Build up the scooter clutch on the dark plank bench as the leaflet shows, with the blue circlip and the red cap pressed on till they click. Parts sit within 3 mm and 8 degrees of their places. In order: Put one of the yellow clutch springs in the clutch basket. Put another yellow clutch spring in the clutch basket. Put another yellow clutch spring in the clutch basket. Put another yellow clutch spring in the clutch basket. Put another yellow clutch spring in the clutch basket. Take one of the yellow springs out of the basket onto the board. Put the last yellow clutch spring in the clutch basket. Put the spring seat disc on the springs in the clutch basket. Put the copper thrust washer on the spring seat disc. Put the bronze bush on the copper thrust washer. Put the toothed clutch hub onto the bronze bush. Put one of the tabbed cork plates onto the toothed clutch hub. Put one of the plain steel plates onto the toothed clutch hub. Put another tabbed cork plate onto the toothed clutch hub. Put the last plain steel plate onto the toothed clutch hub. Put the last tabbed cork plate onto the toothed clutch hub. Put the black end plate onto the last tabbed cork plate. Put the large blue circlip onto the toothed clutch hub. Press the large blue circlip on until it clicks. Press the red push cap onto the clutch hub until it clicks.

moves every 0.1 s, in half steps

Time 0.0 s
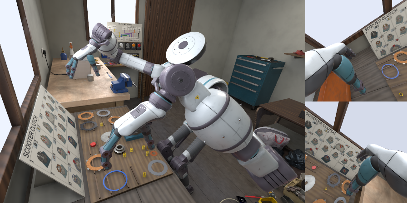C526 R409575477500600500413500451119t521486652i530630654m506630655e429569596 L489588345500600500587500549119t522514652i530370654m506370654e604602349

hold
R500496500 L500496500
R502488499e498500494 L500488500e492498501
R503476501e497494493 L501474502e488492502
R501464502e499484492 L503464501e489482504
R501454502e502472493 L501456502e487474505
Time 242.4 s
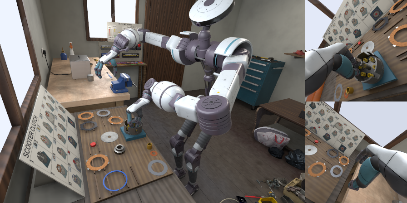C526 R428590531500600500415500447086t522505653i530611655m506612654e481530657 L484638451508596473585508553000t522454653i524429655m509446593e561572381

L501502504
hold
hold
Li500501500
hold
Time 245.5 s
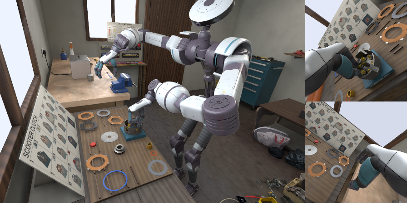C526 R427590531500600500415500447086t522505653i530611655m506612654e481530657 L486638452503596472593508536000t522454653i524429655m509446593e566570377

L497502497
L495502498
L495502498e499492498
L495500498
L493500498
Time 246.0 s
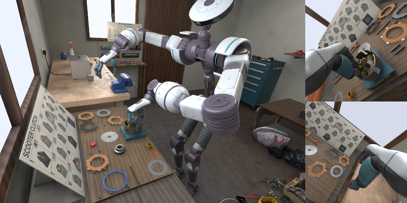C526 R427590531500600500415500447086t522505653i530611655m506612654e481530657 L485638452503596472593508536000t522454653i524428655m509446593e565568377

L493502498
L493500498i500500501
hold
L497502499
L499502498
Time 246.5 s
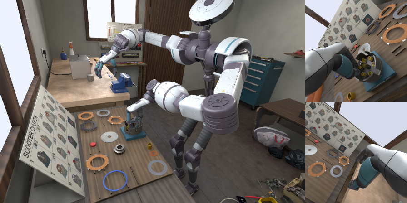C526 R427590531500600500415500447086t522505653i530611655m506612654e481530657 L483638451503596472593508536000t522454653i524429656m509446593e565568377

hold
Li500499500
Li500498500
hold
Li500499499
L498502501
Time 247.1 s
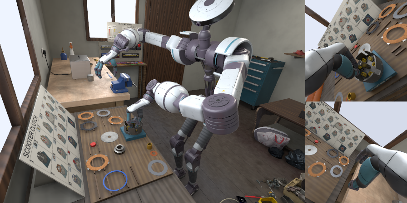C526 R428590531500600500415500447086t522505653i530611655m506612654e481530657 L483638451503596472593508536000t522454653i524429655m509446593e565568377

hold
L497500503i500501500
hold
L498500505
Li500500501
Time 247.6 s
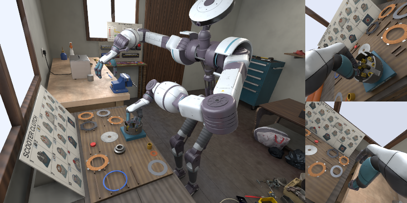C526 R427590531500600500415500447086t522505653i530611655m506612654e481530657 L483638452503596472593508537000t522454653i524430654m509446593e564569378

hold
Li500499501
hold
hold
hold
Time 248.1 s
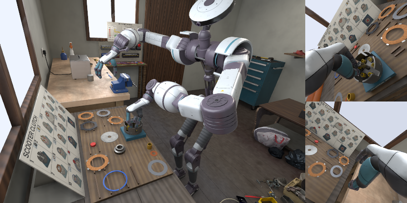C526 R428590531500600500415500447086t522505653i530611655m506612654e481530657 L483638452503596472593508537000t522454653i524429655m509446593e564569378

hold
hold
L498502501
L496502501i499499499
hold
L496502501
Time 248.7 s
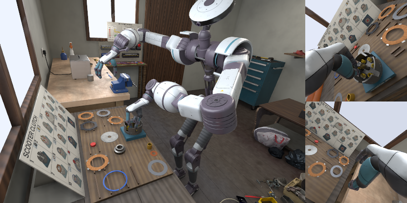C526 R428590531500600500415500447086t522505653i530611655m506612654e481530657 L482638452503596472593508537000t522454653i524429655m509446593e564569378

Li499499500
L499500503
hold
hold
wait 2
L500502500i500501500
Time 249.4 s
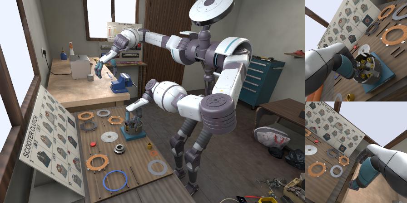C526 R427590531500600500415500447086t522505653i530611655m506612654e481530657 L482638453503596472593508536000t522454653i524428655m509446593e563569378

L498502501i500501501
L499502503
hold
L499502503
Li500499500
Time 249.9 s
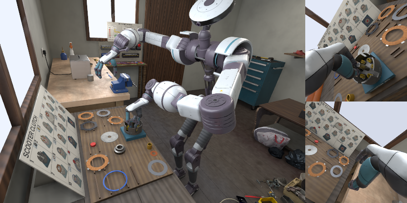C526 R428590531500600500415500447086t522505653i530611655m506612654e481530657 L482638453503596472593508537000t522454653i524429655m509446593e563569379

hold
hold
hold
hold
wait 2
L502500499
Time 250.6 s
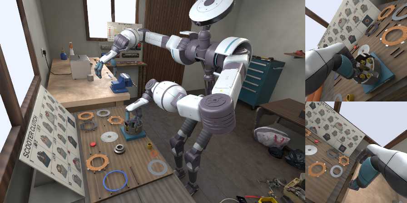C526 R428590531500600500415500447086t522505653i530611655m506612654e481530657 L482638453503596472593508536000t522454653i524429655m509446593e563569379

hold
L500498500i500500499
L500496500
L500494500
L499490498
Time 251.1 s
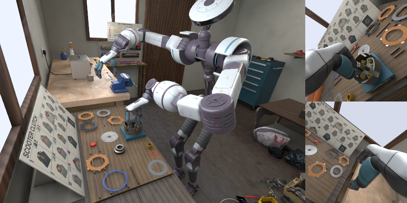C526 R427590531500600500415500447086t522505653i530611655m506612654e481530657 L482637453503596472593508536000t522454653i524429654m509446593e563569379

L499488498500502500500t500502500i500498500
L497490497500514500500e510482488
L495496498500526500500t500503500i500497500e519476482
L494498496498532501500t500504500i499496500
L494498496498532501500
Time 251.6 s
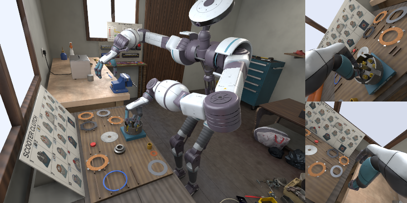C526 R427590531500600500415500447086t522505653i530611655m506612654e481530657 L481635453499596471597508522002t521458653i524426654m509446593e566565376

L495500498498532501500
L494502496500534500500
L494502496500534500500e533474481
L495502493500530500500
L497502497500520500500
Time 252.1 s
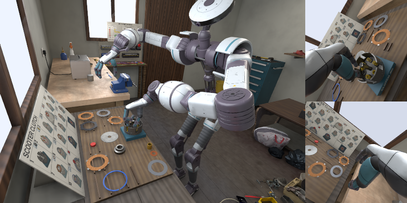C526 R427590531500600500415500447086t522505653i530611655m506612654e481530657 L479635452490595470599508494005t521460653i524424654m509446593e573559371

hold
hold
hold
L500478500
L500454500500502500500
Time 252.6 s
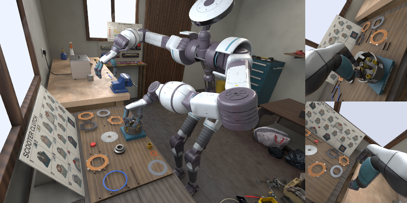C526 R427590531500600500415500447086t522505653i530611655m506612654e481530657 L479635452490595471599508490005t521460653i524424654m509446593e575558370

L498440494501506497500e507454491
L500446489502514493500t500503500i500497500
L498460488502524489500t500507500i499494500
L498476490503532486500t500510500i499491500
L496486491504534483500t500511500i498490500
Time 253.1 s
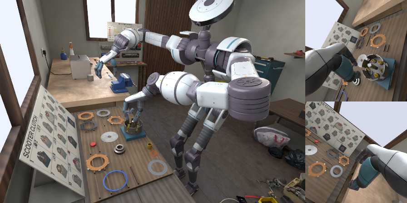C526 R428590531500600500415500447086t522505653i530611655m506612654e481530657 L479623450491596473597502475014t521466653i523418654m509446593e579547368

L498486490504536483500t500511500i499489500
L498488490504536483500t500511500i499489500e511450494
L498488490504536483500t500511500i499489500
L498488488504536483500t500511500i499489500
L496486489504536483500t500511500i500489500
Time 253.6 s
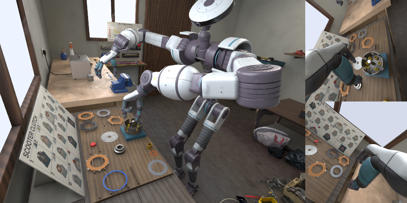C526 R427590531500600500415500447086t522505653i530611655m506612654e481530657 L479620448497597477583490446039t521483653i521401654m509446593e581536366

L496488489504536483500t500511500i500489500
L494490489504536483500t500512500i500489500
L494492489504536483500t500512500i500489500
L494492489504536483500t500511500i500490500
L495494491504536483500t500511500i500493501
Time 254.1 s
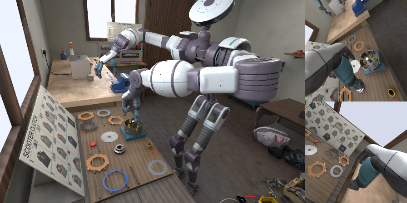C526 R427590531500600500415500447086t522505653i530611655m506612654e481530657 L478617445503598481560483422067t521501653i521382655m509446593e578532368

L493494492503536484500t500510499i500490499
L493496494501536487500t500509499i500491498e468504512
L493496494498538490500e467500515
L494498496496538495500
L495496498493538498500
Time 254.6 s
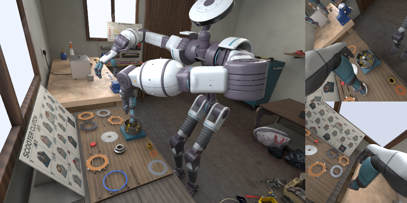C526 R427590531500600500415500447086t522505653i530611655m506612654e481530657 L476615444505598479530479407085t521514652i521371653m509446593e571533371

L497500497493538498500
L492496496494538500500
L492498496494538500500e474496512
L493500498494538500500
L493500498492540501500
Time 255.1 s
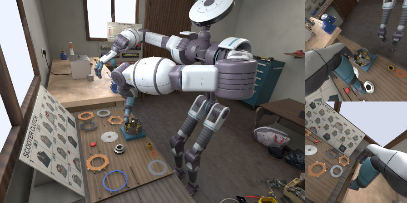C526 R428590531500600500415500447086t522505653i530611655m506612654e481530657 L475615443496596474497474404085t521514652i521371653m509446593e564534373

L491500499492538501500
L491502499494538500500
L491502499494538500500e474494516
L493502498494538500500e476492515
L493502498494538500500
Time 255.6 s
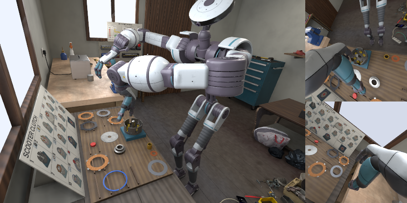C526 R427590531500600500415500447086t522505653i530611655m506612654e481530657 L472615442485595472465468412085t521514652i521371653m509446593e558533377

L496506500494538500500
L495504498492540501500
L496504500492540501500e478492515
L496510500494536500500
L493530498496526500500
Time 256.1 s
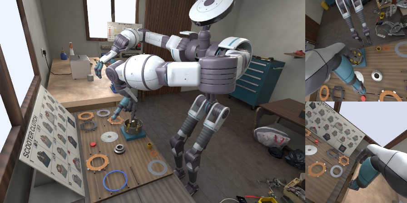C526 R427590531500600500415500447086t522505653i530611655m506612654e481530657 L470617442475593474438464430085t521514652i521371653m509446593e553533380

L490552497497514499500
L493556498e488524507
L495542498
L500520500
L503506501
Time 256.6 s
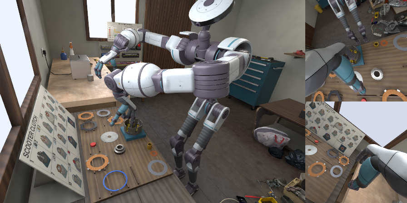C526 R427590531500600500415500447086t522505653i530611655m506612654e481530657 L469627441474593474434463435085t521514652i521371653m509446593e551539382

hold
hold
hold
hold
L502510499
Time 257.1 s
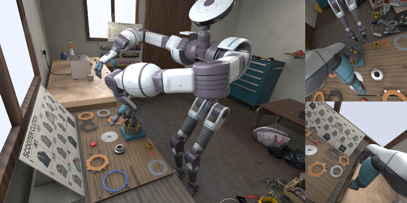C526 R427590531500600500415500447086t522505653i530611655m506612654e481530657 L469627442474593474434463435085t521514652i521371653m509446593e551539381

L504520499
L504530499
L501530497
L501528497
L499522498
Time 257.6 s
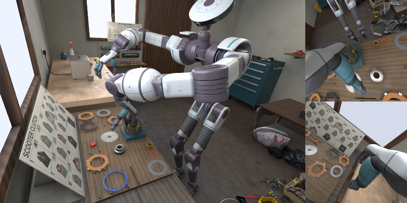C526 R427590531500600500415500447086t522505653i530611655m506612654e481530657 L470634441474593474434463435085t521514652i521371653m509446593e551543382

L500514500e498500501
L500508500
hold
L501502502500502500500
hold
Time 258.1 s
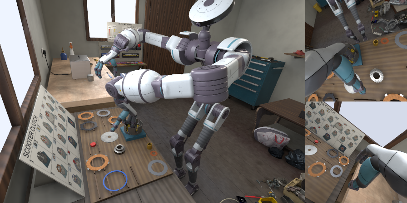C526 R427590531500600500415500447086t522505653i530611655m506612654e481530657 L469636441473593474434463435085t521514652i521371653m509446593e550543382

hold
hold
L500502500
hold
L500504500
L500504500
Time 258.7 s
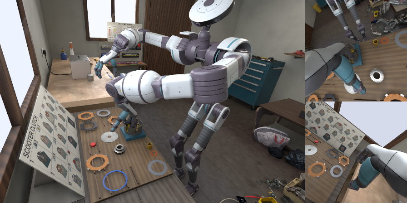C526 R427590531500600500415500447086t522505653i530611655m506612654e481530657 L469637441473593474433463435085t521514652i521371653m509446593e550543382

L502504499
L500504500
hold
L500502500
L500500500
Li501500500
hold
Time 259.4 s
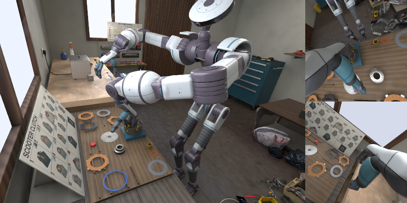C526 R427590531500600500415500447086t522505653i530611655m506612654e481530657 L470637441474593475433463435085t521514652i521370653m509446593e550544382

hold
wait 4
Li500501500
hold
Li499502501
hold
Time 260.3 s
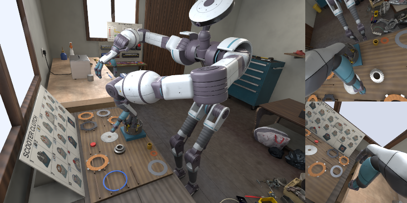C526 R427590531500600500415500447086t522505653i530611655m506612654e481530657 L470637441473593474433463435086t521514652i522370652m509446593e550544382

hold
Li500502500
hold
L499500498498498501500
L499500496i501503501
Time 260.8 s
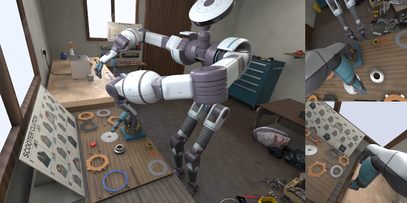C526 R428590531500600500415500447086t522505653i530611655m506612654e481530657 L470637441474593474434463435086t521514652i521369652m509446593e550544382

Li501505502
L500500500i501508502
L499500498i501510503
Li501511503
Li501513504
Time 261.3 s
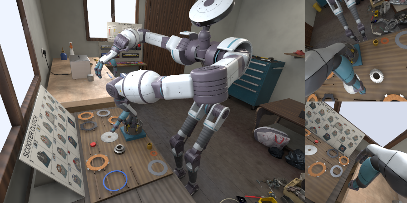C526 R428590531500600500415500447086t522505653i530611655m506612654e481530657 L470637441474593474434463435082t521514652i522377654m509446593e550543382

Li500498500
Li499492498
Li499491498
hold
Li500498499
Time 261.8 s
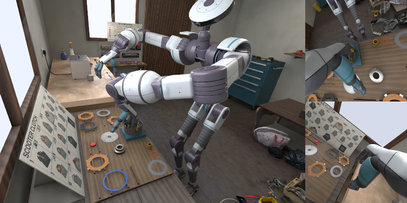C526 R427590531500600500415500447086t522505653i530611655m506612654e481530657 L470637441473593473434462435085t521514652i521371653m509446593e550543382

Li500499500
hold
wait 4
L497500499
hold
hold
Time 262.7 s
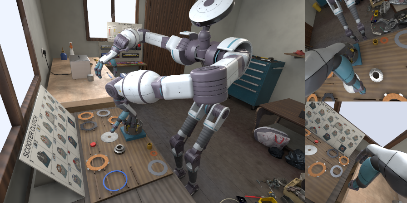C526 R427590531500600500415500447086t522505653i530611655m506612654e481530657 L469637441473593473434462435085t521514652i521371653m509446593e550543382

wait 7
L500502500
hold
L499502498501500502500
hold
hold
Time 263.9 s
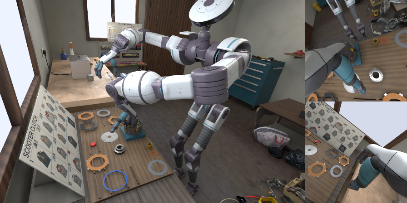C526 R428590531500600500415500447086t522505653i530611655m506612654e481530657 L469637441473593474434462435085t521514652i521370653m509446593e551544382

L498502501
hold
hold
L498502501498500501500
hold
hold
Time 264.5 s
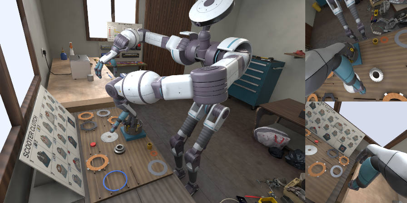C526 R428590531500600500415500447086t522505653i530611655m506612654e481530657 L469637441473593474434462435085t521514652i522370653m509446593e550544382

L497500499
hold
hold
hold
L497500499500500500500
hold
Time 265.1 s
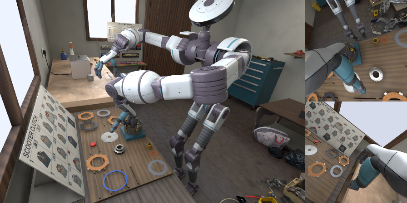C526 R428590531500600500415500447086t522505653i530611655m506612654e481530657 L468637441473592473434462435085t521514652i522370653m509446593e550544382

hold
hold
hold
Li500501500
hold
hold
